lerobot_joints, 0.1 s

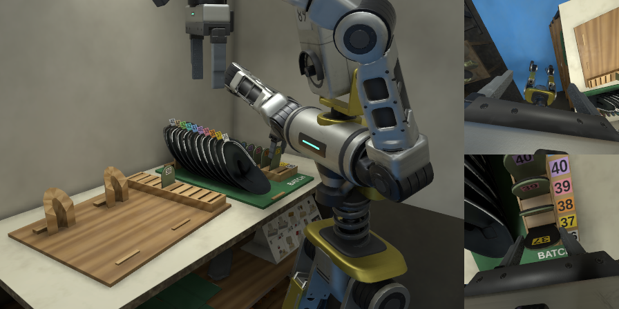R joints 144 65 63 102 88 68 -114, -120 -614 115, 12 -21 -97, -87 -50 0, 69. L joints 156 6 -130 55 157 -111 37, 395 85 532, 0 0 -100, 0 -100 0, 110. Torso joints 458. Base. Camera 618 788 628, -34 -89 -31, -93 36 1
{"right_j1.pos": 144.2, "right_j2.pos": 65.4, "right_j3.pos": 63.3, "right_j4.pos": 101.9, "right_j5.pos": 88.0, "right_j6.pos": 67.7, "right_j7.pos": -114.4, "right_grip.pos": 62, "left_j1.pos": 156.2, "left_j2.pos": 5.8, "left_j3.pos": -130.3, "left_j4.pos": 55.3, "left_j5.pos": 156.8, "left_j6.pos": -111.2, "left_j7.pos": 37.5, "left_grip.pos": 100, "t1.pos": 458.2, "forward.pos": 0.0, "left.pos": 0.0, "turn_left.pos": 0.0}

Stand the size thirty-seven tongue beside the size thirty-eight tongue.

{"right_j1.pos": 143.2, "right_j2.pos": 65.3, "right_j3.pos": 65.0, "right_j4.pos": 100.4, "right_j5.pos": 85.5, "right_j6.pos": 66.3, "right_j7.pos": -111.6, "right_grip.pos": 53, "left_j1.pos": 156.2, "left_j2.pos": 5.9, "left_j3.pos": -130.3, "left_j4.pos": 55.3, "left_j5.pos": 156.8, "left_j6.pos": -111.2, "left_j7.pos": 37.5, "left_grip.pos": 100, "t1.pos": 458.1, "forward.pos": 0.0, "left.pos": 0.0, "turn_left.pos": 0.0}
